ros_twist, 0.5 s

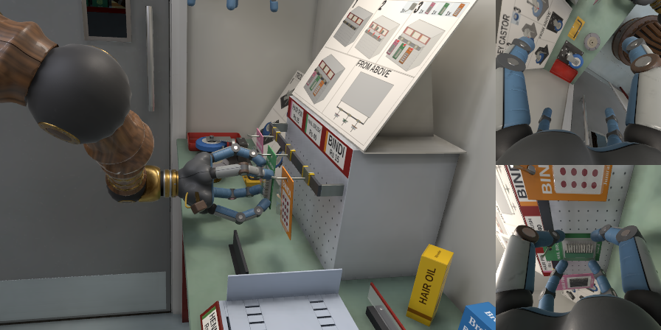R 717 181 117, 98 19 -1, -14 70 -70, 74, tips 0 -48 179, 47 -2 178, -1 46 178, -47 0 178. L 625 537 476, 0 0 -100, 0 -100 0, 195, tips 0 110 179, 110 0 179, 0 -110 179, -110 0 179. Base. Camera 670 -653 492, 2 93 -37, 100 1 6

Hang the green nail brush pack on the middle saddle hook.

right_twist: {linear: {x: -0.002, y: -0.001, z: -0.001}, angular: {x: 0.00, y: 0.00, z: 0.00}}
right_gripper: {position: 0.080}
right_thumb: {thumb_x: 0.000, thumb_y: -0.004, thumb_z: 0.001}
right_index: {index_x: 0.005, index_y: 0.001, index_z: 0.000}
right_middle: {middle_x: 0.001, middle_y: 0.004, middle_z: 0.000}
right_ring: {ring_x: -0.004, ring_y: -0.001, ring_z: 0.000}
left_twist: {linear: {x: 0.000, y: 0.000, z: 0.000}, angular: {x: 0.00, y: 0.00, z: 0.00}}
left_gripper: {position: 0.195}
left_thumb: {thumb_x: 0.000, thumb_y: 0.000, thumb_z: 0.000}
left_index: {index_x: 0.000, index_y: 0.000, index_z: 0.000}
left_middle: {middle_x: 0.000, middle_y: 0.000, middle_z: 0.000}
left_ring: {ring_x: 0.000, ring_y: 0.000, ring_z: 0.000}
cmd_vel: {linear: {x: 0.000, y: 0.000}, angular: {z: 0.000}}
